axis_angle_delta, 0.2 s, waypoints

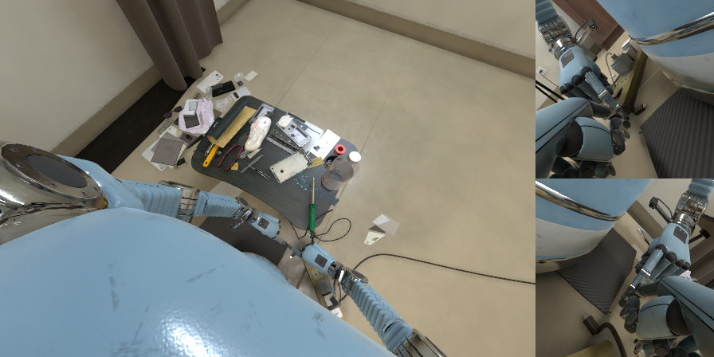R 345 -123 52, 10 -4 -99, 7 100 -4, 0, tips 34 119 86, 32 167 127, 6 63 69, -9 58 62, -21 58 56. L 352 47 51, 14 2 -99, 0 100 2, 0, tips 34 -119 86, 32 -167 127, 6 -62 69, -9 -58 63, -21 -58 57. Camera 277 29 925, 31 19 -93, 52 -86 0

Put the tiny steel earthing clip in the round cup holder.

right position: -0.1 0.2 0.1; rotation: -0.23 0.40 -0.89 1.1; thumb: 0.0 0.0 0.1; index: 0.0 0.4 -0.2; middle: 0.0 0.0 0.0; ring: 0.0 0.0 0.1; little: 0.1 0.0 0.0
left position: -0.1 -0.2 0.1; rotation: 0.00 0.03 1.00 1.0; thumb: 0.0 0.1 -0.1; index: 0.0 -0.4 -0.2; middle: 0.0 0.0 0.0; ring: 0.0 0.0 0.0; little: 0.1 0.0 0.0
